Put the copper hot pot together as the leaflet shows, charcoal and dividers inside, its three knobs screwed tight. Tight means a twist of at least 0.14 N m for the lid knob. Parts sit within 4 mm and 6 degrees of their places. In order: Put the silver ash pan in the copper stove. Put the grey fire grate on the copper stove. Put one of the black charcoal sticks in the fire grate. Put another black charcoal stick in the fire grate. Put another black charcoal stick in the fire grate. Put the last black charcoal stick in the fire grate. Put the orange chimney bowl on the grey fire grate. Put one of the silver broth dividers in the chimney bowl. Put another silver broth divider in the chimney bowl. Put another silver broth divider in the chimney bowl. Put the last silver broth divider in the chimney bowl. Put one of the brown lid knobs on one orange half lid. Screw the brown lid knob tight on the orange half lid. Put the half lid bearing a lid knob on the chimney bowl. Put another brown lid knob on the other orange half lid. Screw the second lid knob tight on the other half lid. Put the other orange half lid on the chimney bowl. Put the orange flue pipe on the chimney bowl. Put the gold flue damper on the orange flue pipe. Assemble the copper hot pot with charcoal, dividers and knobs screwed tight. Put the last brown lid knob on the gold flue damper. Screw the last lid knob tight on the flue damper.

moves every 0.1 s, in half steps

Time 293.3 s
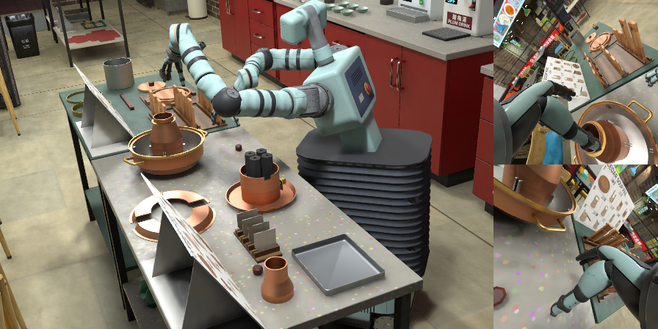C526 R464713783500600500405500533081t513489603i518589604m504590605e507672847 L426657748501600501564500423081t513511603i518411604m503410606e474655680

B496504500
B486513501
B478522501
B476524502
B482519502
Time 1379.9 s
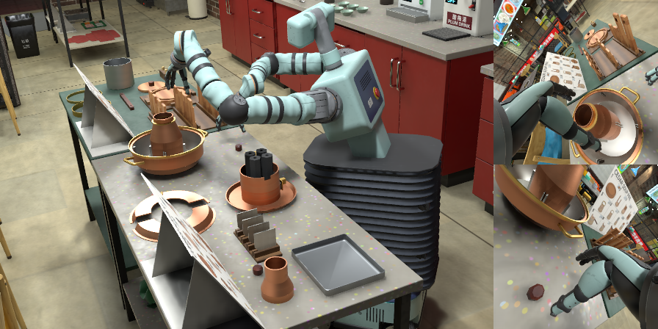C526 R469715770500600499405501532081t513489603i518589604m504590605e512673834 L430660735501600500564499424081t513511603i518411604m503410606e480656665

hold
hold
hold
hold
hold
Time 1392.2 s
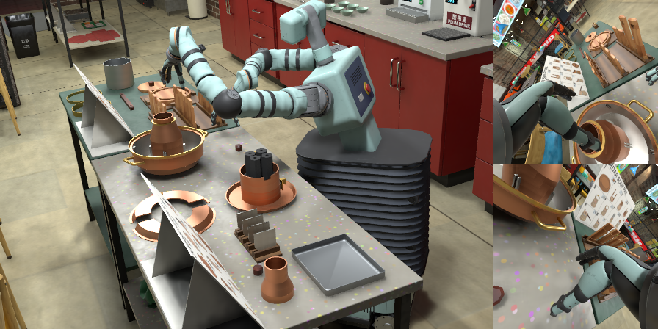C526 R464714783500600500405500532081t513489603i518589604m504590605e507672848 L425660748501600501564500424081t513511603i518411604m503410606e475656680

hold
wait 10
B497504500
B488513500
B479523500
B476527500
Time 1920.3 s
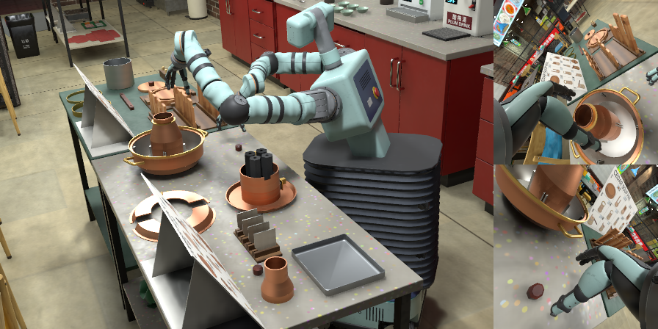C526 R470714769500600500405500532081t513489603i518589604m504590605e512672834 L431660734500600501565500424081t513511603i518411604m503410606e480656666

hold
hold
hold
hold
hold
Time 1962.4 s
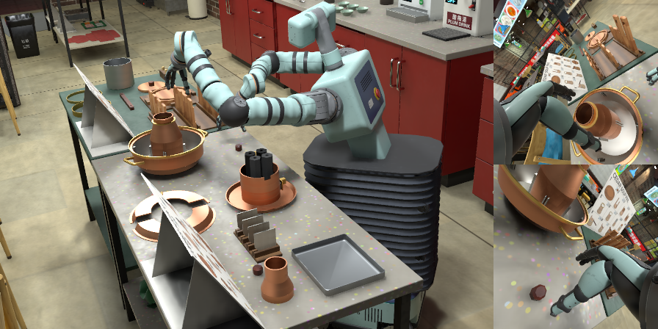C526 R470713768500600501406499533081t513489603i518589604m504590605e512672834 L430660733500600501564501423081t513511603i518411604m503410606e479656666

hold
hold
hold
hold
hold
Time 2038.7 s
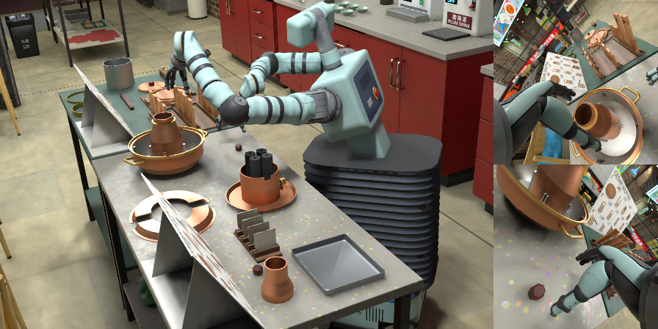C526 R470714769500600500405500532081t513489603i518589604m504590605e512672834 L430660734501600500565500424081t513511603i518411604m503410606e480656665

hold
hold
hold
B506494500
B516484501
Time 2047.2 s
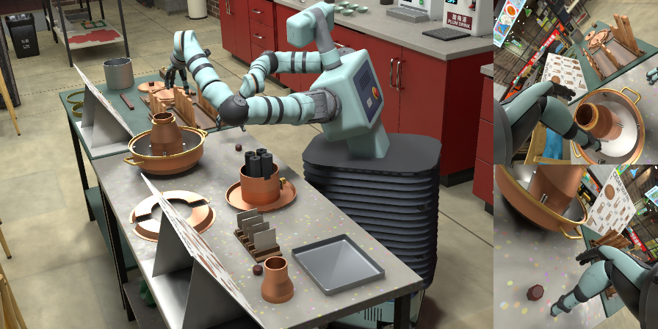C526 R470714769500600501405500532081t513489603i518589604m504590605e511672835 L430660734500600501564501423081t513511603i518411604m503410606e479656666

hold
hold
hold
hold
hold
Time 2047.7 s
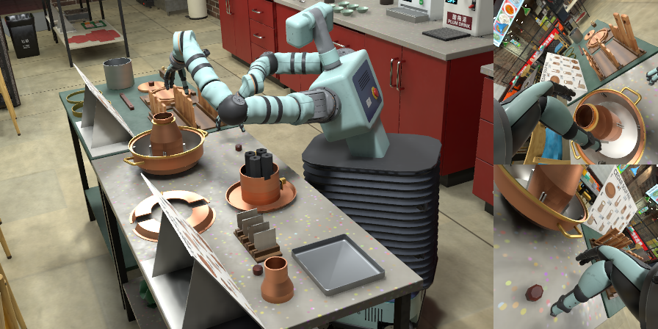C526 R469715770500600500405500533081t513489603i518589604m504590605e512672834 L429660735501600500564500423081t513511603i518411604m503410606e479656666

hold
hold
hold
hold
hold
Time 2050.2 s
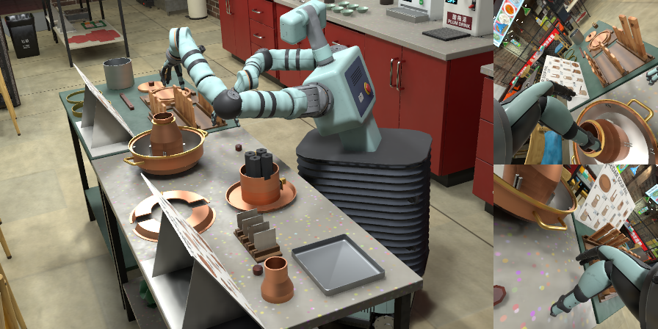C526 R465714783500600500405500532081t513489603i518589604m504590605e507672848 L425660748501600500564500424081t513511603i518411604m503410606e475656679

hold
hold
hold
hold
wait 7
B499501500
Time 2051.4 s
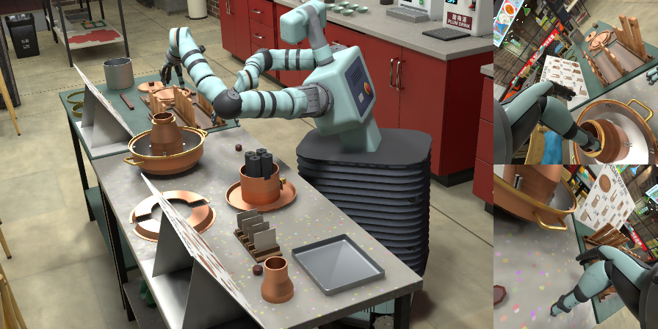C526 R465714783500600500405500532081t513489603i518589604m504590605e507672848 L425660748501600501564500424081t513511603i518411604m503410606e475656679

B492507500
B482517500
B476524499
B477523500
B484515500
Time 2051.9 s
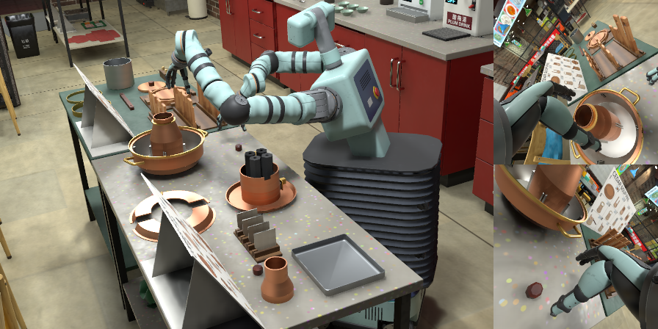C526 R471714768500600501405499532081t513489603i518589604m504590605e512672836 L431660733500600501565501424081t513511603i518411604m503410606e480656667

hold
hold
hold
hold
hold
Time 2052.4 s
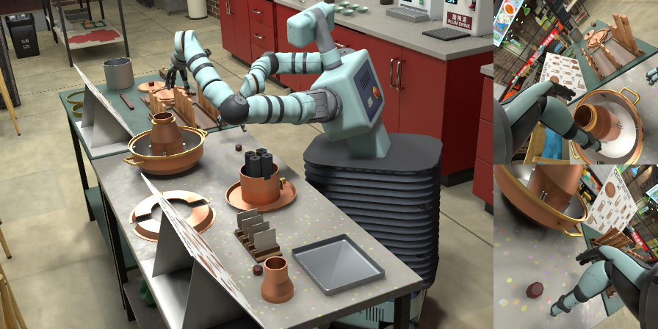C526 R470714770500600500405500532081t513489603i518589604m504590605e513672834 L431660735501600500564500423081t513511603i518411604m503410606e480656666

hold
hold
hold
hold
hold
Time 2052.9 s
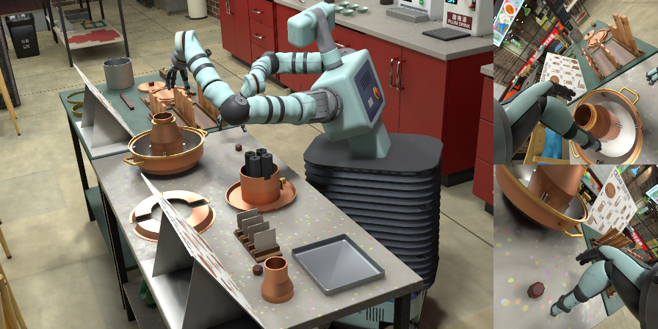C526 R470714770500600500405500532081t513489603i518589604m504590605e513672834 L431660735501600500564500423081t513511603i518411604m503410606e480656666

hold
hold
B501499500
B507493500
B516484500
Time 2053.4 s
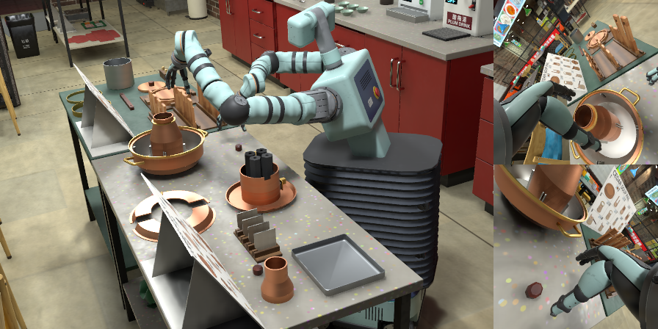C526 R470714771500600500405500532081t513489603i518589604m504590605e512672836 L430660736500600501564501424081t513511603i518411604m503410606e480656667

B523477499
B523477499
B516485500
hold
hold
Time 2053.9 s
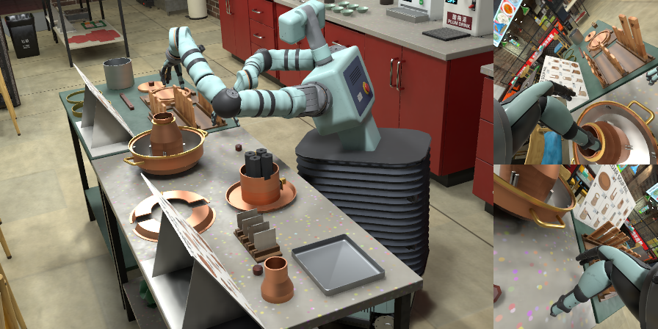C526 R465715784500600499405500532081t513489603i518589604m504590605e507672848 L425660749501600500564500423081t513511603i518411604m503410606e475656679

hold
hold
hold
hold
hold
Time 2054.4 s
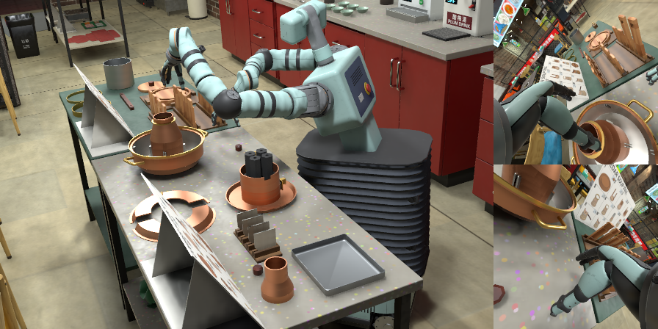C526 R465715783500600500405500533081t513489603i518589604m504590605e507672848 L425661748501600500564500423081t513511603i518411604m503410606e475656679

hold
hold
hold
hold
hold
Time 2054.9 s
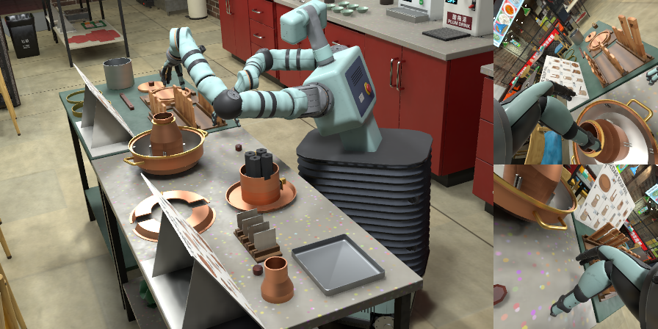C526 R465714783500600500405500532081t513489603i518589604m504590605e507672848 L425660748501600500564500423081t513511603i518411604m503410606e475656679

hold
hold
hold
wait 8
B499501500
B492509501
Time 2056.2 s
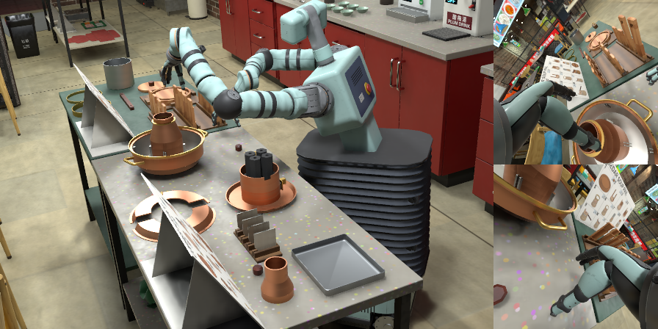C526 R465714783500600500405500532081t513489603i518589604m504590605e507672847 L425660748501600500564500423081t513511603i518411604m503410606e475656679

B483519502
B478524502
B479522501
B488513501
hold
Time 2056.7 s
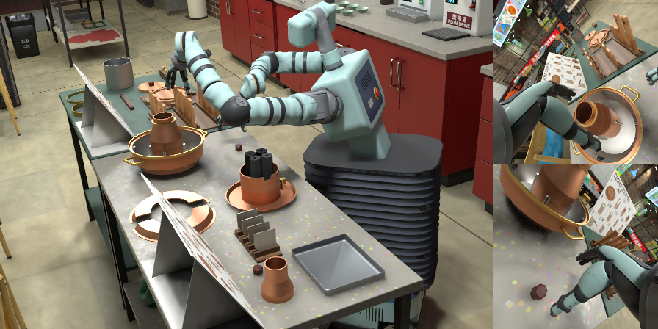C526 R470714768500600501405499532081t513489603i518589604m504590605e512672834 L431660732500600501565501424081t513511603i518411604m503410606e480656665

hold
hold
hold
hold
hold
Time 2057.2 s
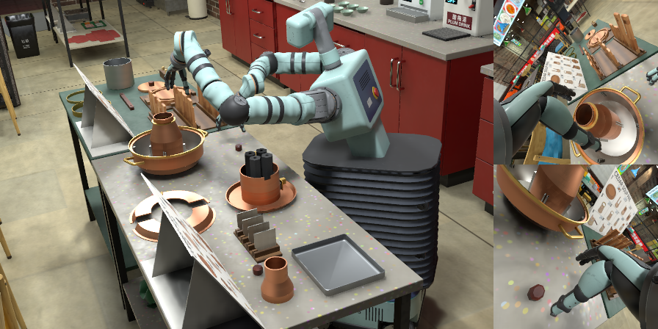C526 R470714769500600500405500532081t513489603i518589604m504590605e511672834 L430660733500600501565500424081t513511603i518411604m503410606e480656665

hold
hold
hold
hold
hold
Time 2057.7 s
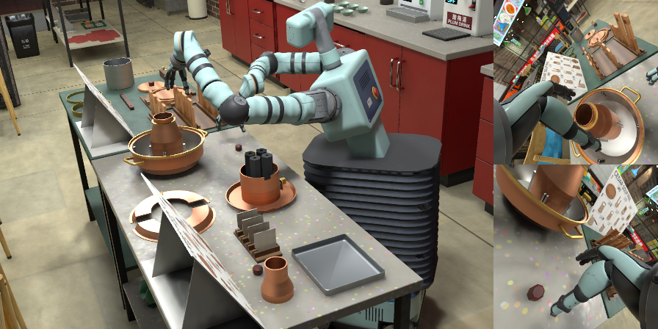C526 R469714769500600500405500532081t513489603i518589604m504590605e511672834 L430660734501600501565500424081t513511603i518411604m503410606e480656665

hold
B501499500
B509492499
B519482498
B525477498
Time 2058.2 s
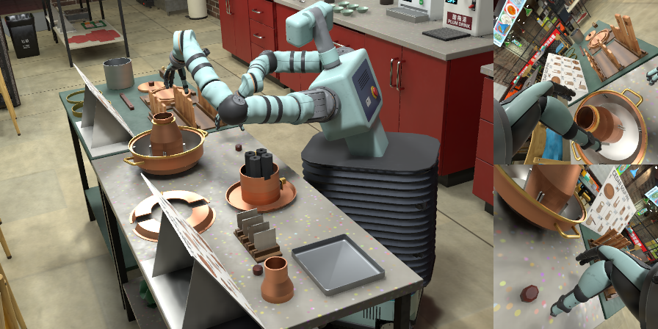C526 R468714773500600501405500532081t513489603i518589604m504590605e509672840 L428660738500600501565501424081t513511603i518411604m503410606e477656671

B522479497
B513488498
hold
hold
hold
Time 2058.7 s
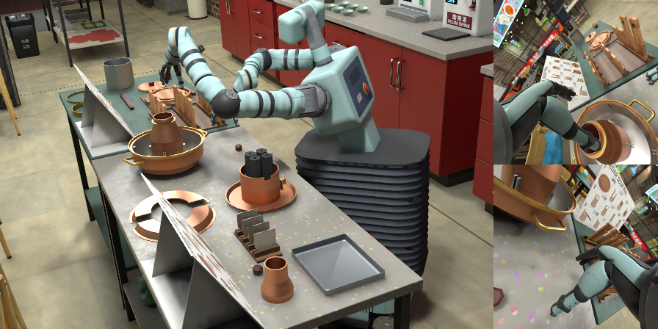C526 R464714782500600500405500532081t513489603i518589604m504590605e506672847 L425660747500600501564500423081t513511603i518411604m503410606e474656678

hold
hold
hold
hold
hold
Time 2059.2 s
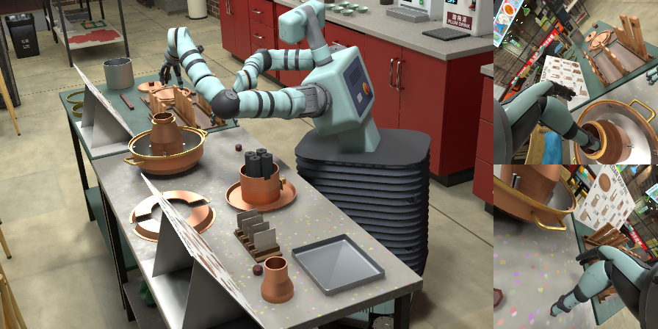C526 R464714783500600500405500533081t513489603i518589604m504590605e506672847 L424660748501600500564500423081t513511603i518411604m503410606e473656679

hold
hold
hold
hold
hold
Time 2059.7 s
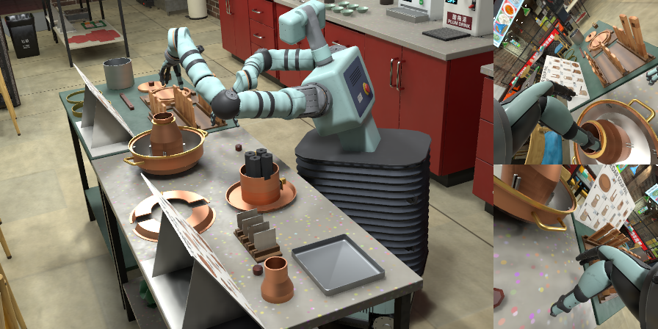C526 R464714783500600500405500533081t513489603i518589604m504590605e506672847 L424660748501600501564500423081t513511603i518411604m503410606e473656679

hold
hold
hold
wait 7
B497503500
B488511501
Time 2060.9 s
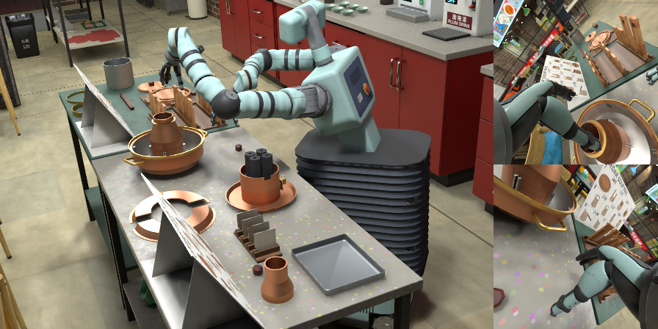C526 R464715783500600500405500533081t513489603i518589604m504590605e507672847 L424661748501600500564500423081t513511603i518411604m503410606e474656678

B478520501
B474524501
B478520501
B489510501
hold
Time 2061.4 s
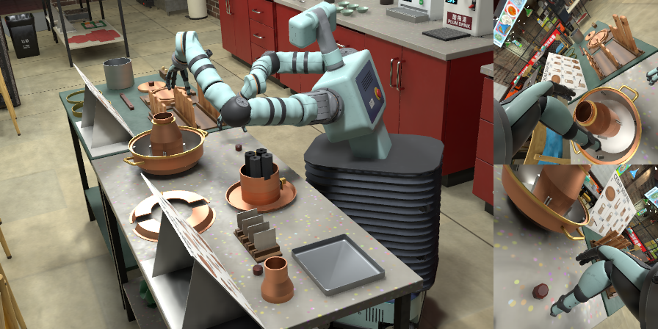C526 R471713767500600501405499532081t513489603i518589604m504590605e512672834 L431660731500600502565501424081t513511603i518411604m503410606e480656665

hold
hold
hold
hold
hold
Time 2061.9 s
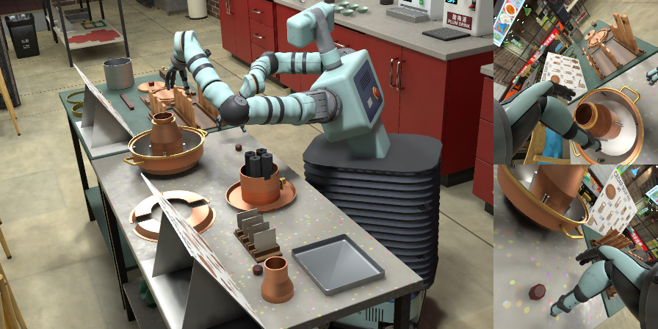C526 R470714768500600500405500532081t513489603i518589604m504590605e512672833 L431660733500600501565500424081t513511603i518411604m503410606e480656665

hold
hold
hold
hold
hold
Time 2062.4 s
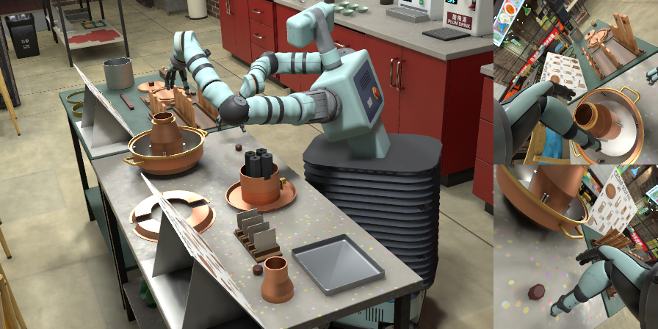C526 R470714769500600500405500532081t513489603i518589604m504590605e512672834 L430660734501600501564500424081t513511603i518411604m503410606e480656665

hold
B501499500
B508492500
B518481500
B524475501
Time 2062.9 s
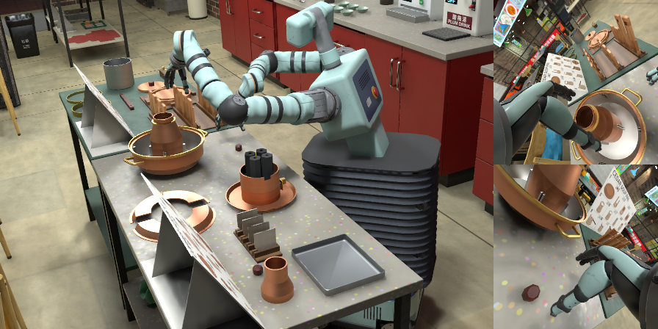C526 R468714773500600501405500532081t513489603i518589604m504590605e510672839 L429660737500600501565501424081t513511603i518411604m503410606e478656671

B523477501
B515486500
hold
hold
hold
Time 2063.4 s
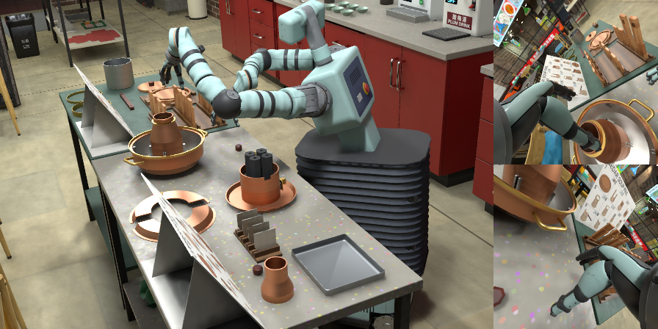C526 R464714782500600500405500532081t513489603i518589604m504590605e506672847 L425660747500600501565500424081t513511603i518411604m503410606e475656678

hold
hold
hold
hold
hold
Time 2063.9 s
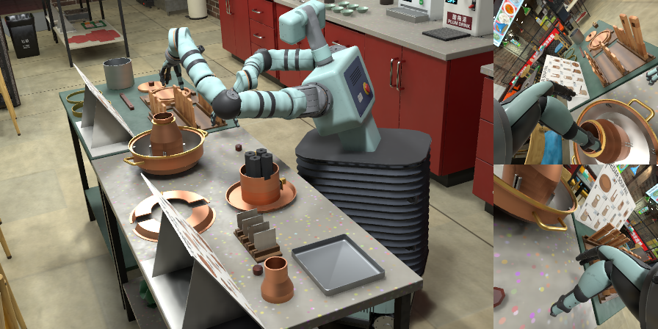C526 R464714783500600500405500532081t513489603i518589604m504590605e506672847 L424660747501600500565500424081t513511603i518411604m503410606e474656679

hold
R502498503 L502498503
hold
hold
hold
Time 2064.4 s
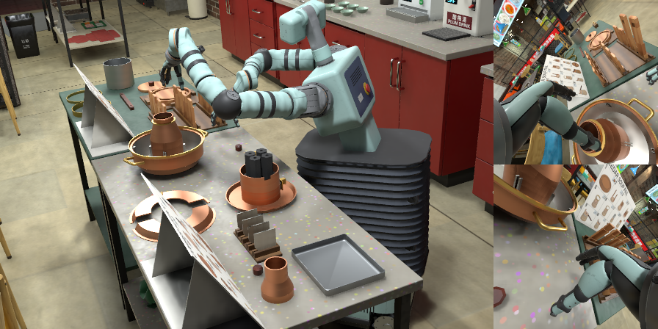C526 R464715783500600500405500532081t513489603i518589604m504590605e506672847 L424661747501600500565500424081t513511603i518411604m503410606e474656679

hold
hold
hold
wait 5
B496504499
B487512499
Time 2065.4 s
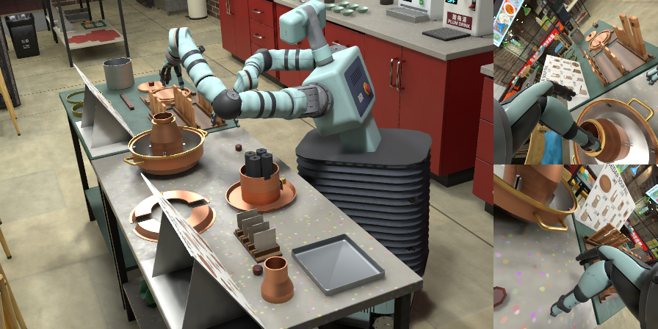C526 R464715782500600500405500532081t513489603i518589604m504590605e507672847 L425661747501600500565500424081t513511603i518411604m503410606e475656678

B478521498
B475525497
B479521498
B489512499
hold
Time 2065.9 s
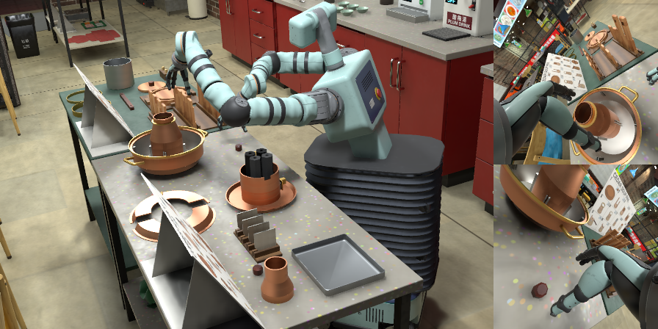C526 R471714767500600501406499533081t513489603i518589604m504590605e513672834 L431660732500600501564501423081t513511603i518411604m503410606e479656665

hold
hold
hold
hold
hold
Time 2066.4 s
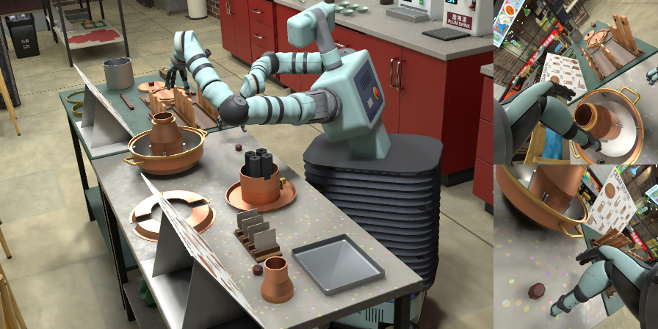C526 R470714769500600500406500533081t513489603i518589604m504590605e513672834 L431660734500600501564500423081t513511603i518411604m503410606e480656665

hold
hold
hold
hold
hold
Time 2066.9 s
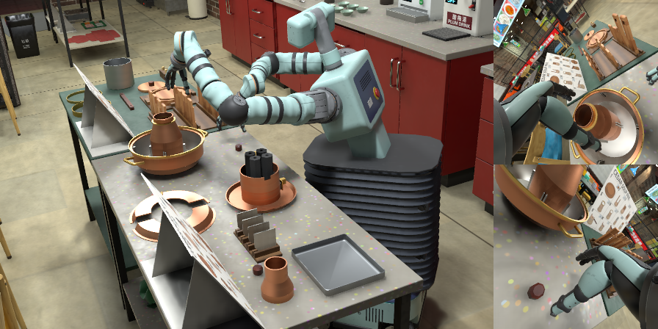C526 R470714769500600500406500533081t513489603i518589604m504590605e513672834 L430660734501600501564500423081t513511603i518411604m503410606e479656665

hold
B502498500
B509490501
B519481501
B525475501
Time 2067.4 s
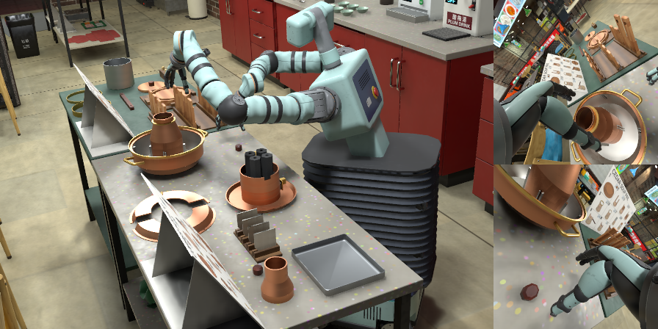C526 R468714774500600500405500533081t513489603i518589604m504590605e511672840 L429660738500600501564501423081t513511603i518411604m503410606e477656671

B523477501
B514486501
hold
hold
hold
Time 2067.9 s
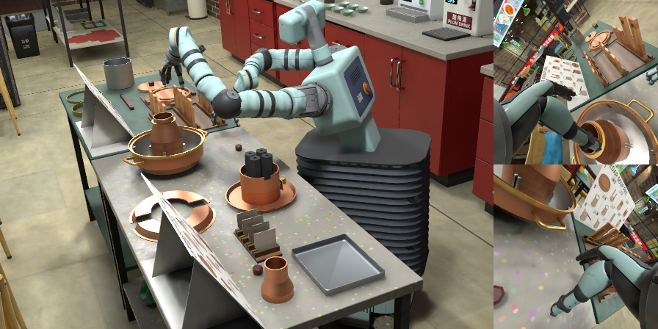C526 R465714782500600500405500532081t513489603i518589604m504590605e507672847 L425660747500600501564500423081t513511603i518411604m503410606e475656678

hold
hold
hold
hold
hold
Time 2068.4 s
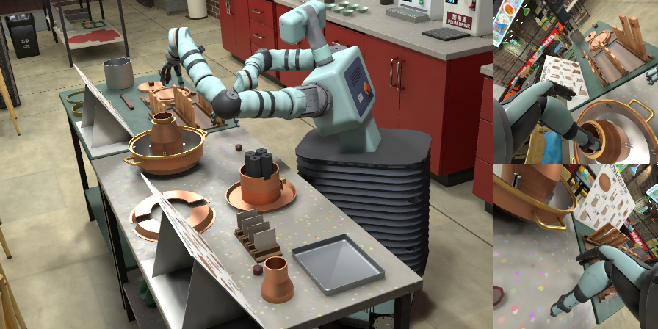C526 R464715783500600500405500533081t513489603i518589604m504590605e507672848 L424661748501600500564500423081t513511603i518411604m503410606e474656679

hold
hold
hold
hold
hold
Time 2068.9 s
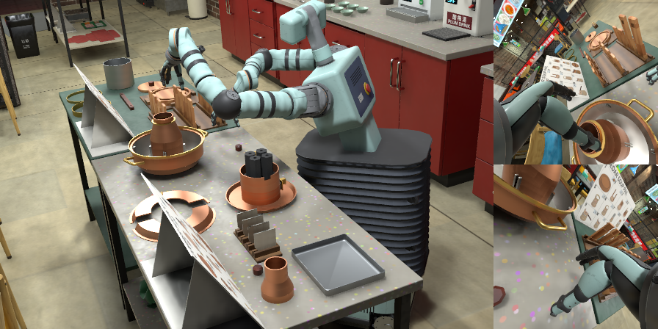C526 R464715783500600500405500532081t513489603i518589604m504590605e507672848 L425661748501600500564500423081t513511603i518411604m503410606e474656679

hold
hold
hold
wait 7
B499501500
B492507500
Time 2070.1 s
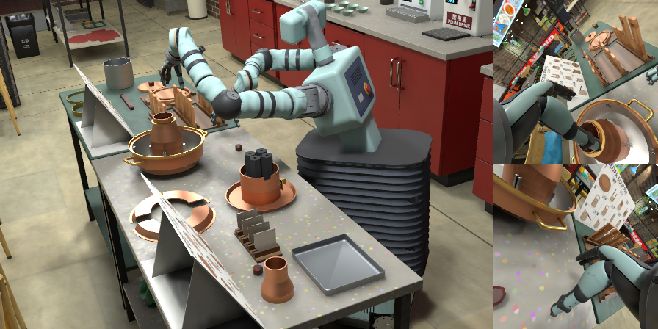C526 R464715783500600500405500532081t513489603i518589604m504590605e507672847 L425661748501600500564500423081t513511603i518411604m503410606e474656679

B482517499
B476524499
B477523500
B485514500
hold
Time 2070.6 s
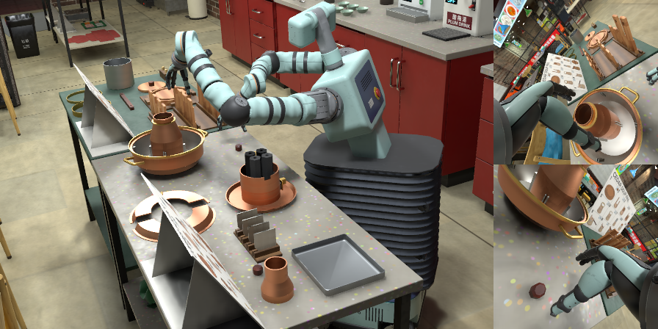C526 R471714768500600501405499533081t513489603i518589604m504590605e513672834 L431660732500600502564501423081t513511603i518411604m503410606e480656666

hold
hold
hold
hold
hold
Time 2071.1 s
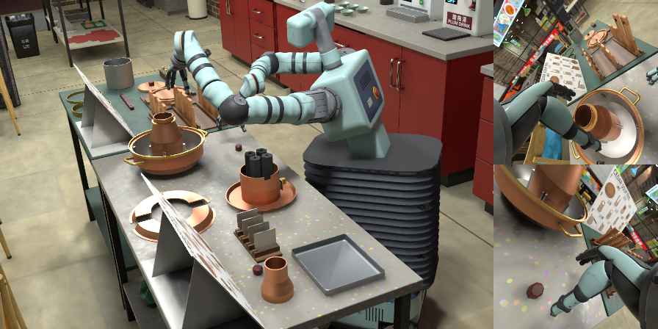C526 R470714769500600500405500533081t513489603i518589604m504590605e513672834 L431660734500600501564500423081t513511603i518411604m503410606e480656666

hold
hold
hold
hold
hold
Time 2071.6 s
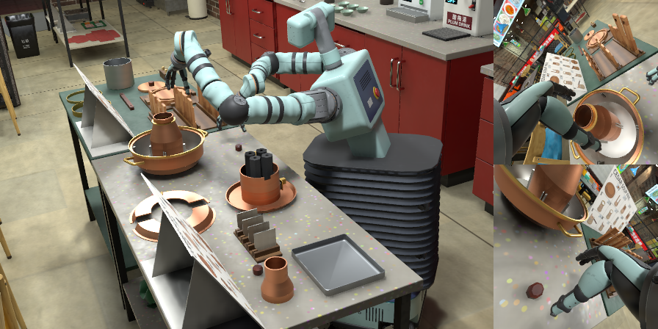C526 R470714770500600500405500533081t513489603i518589604m504590605e513672834 L430661735501600501564500423081t513511603i518411604m503410606e480656666

hold
hold
B505495500
B516486499
B524478499
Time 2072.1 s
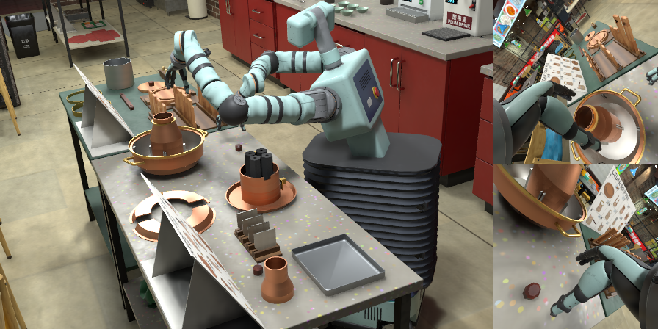C526 R469714772500600501406499533081t513489603i518589604m504590605e511672839 L429660737500600501564501423081t513511603i518411604m503410606e478656670

B526477499
B520482499
hold
hold
hold
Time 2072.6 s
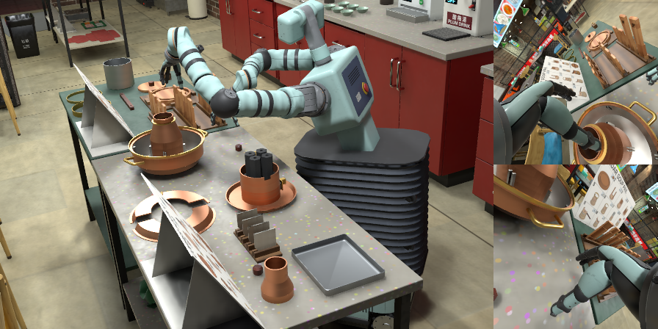C526 R464714784500600500406500533081t513489603i518589604m504590605e507672848 L424660749500600500564500423081t513511603i518411604m503410606e474656679

hold
hold
hold
hold
hold
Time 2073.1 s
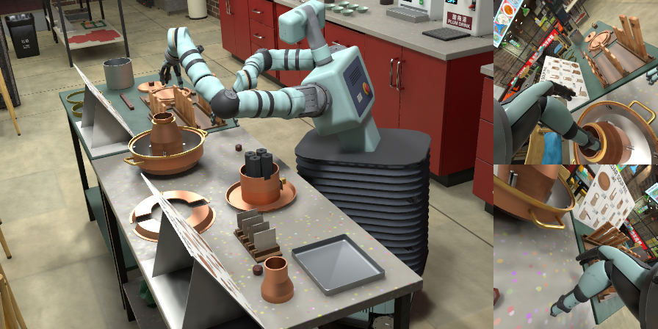C526 R464715784500600500406500533081t513489603i518589604m504590605e507672848 L424661749501600500564500423081t513511603i518411604m503410606e473656680

hold
hold
hold
hold
hold
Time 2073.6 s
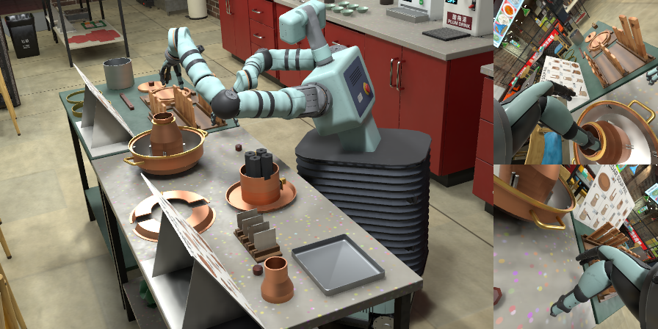C526 R464715784500600500406500533081t513489603i518589604m504590605e507672848 L424661749501600500564500423081t513511603i518411604m503410606e473656680

hold
hold
hold
hold
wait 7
B498502500
